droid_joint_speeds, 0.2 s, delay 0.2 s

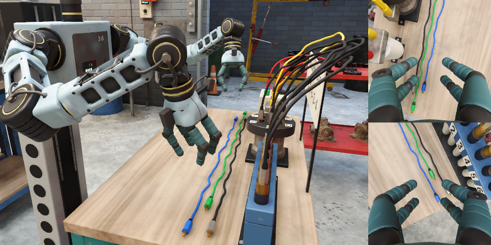R joints 56 46 -27 79 71 -106 44, 560 -331 155, 15 29 -95, 89 -46 0, 40, tips 19 -29 131, 19 28 131, -19 28 131, -19 -28 131. L joints 60 38 -34 85 75 -104 44, 555 213 164, 11 -36 -93, -98 -20 -4, 41, tips 18 28 131, 19 -28 131, -19 -28 131, -19 28 131. Torso joints 636. Base. Camera 705 -871 417, -28 90 -34, 95 30 0

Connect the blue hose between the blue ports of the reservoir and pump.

[0.12, -0.12, -0.32, -0.16, -0.25, -0.05, -0.60, 0.63, 0.000, 0.000, 0.000, 0.000, 0.000, 0.000, 0.000, 0.000, 0.000, 0.000, 0.000, 0.000, 0.07, -0.02, -0.28, -0.16, -0.27, -0.06, -0.36, 0.64, 0.000, 0.000, 0.000, 0.000, 0.000, 0.000, 0.000, 0.000, 0.000, 0.000, 0.000, 0.000, 0.000, 0.000, 0.000, 0.00]
